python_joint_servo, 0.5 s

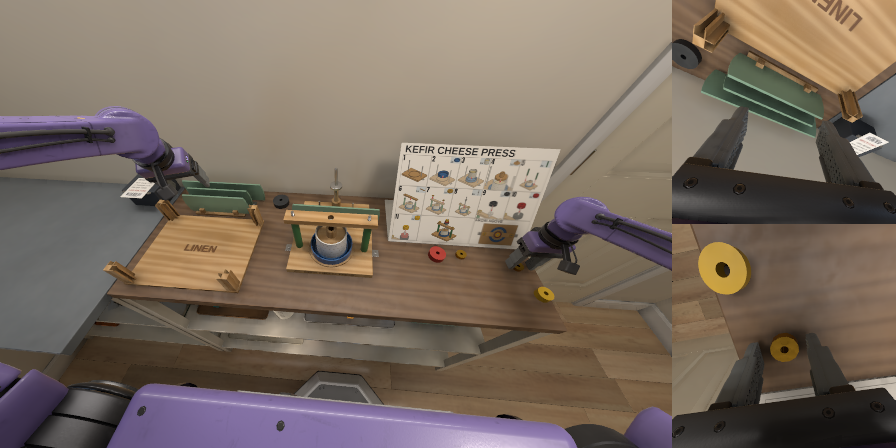R joints 131 67 24 86 -50 -77 27, 489 -505 26, -1 0 -100, -1 100 0, 47. L joints 165 40 1 102 -46 -52 53, 553 432 210, 40 14 -91, -35 94 0, 74. Torso joints 753. Base. Camera 126 6 603, 63 5 -78, 8 -100 0
right.servo_j([2.282, 1.167, 0.418, 1.497, -0.868, -1.338, 0.472])
right.gripper.move(0.047)
left.servo_j([2.878, 0.694, 0.009, 1.786, -0.798, -0.916, 0.925])
left.gripper.move(0.074)
torso.move(0.753)
base.move(0.000, 0.000, 0.000)

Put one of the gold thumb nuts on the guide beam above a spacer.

right.servo_j([2.233, 1.173, 0.450, 1.490, -0.891, -1.316, 0.467])
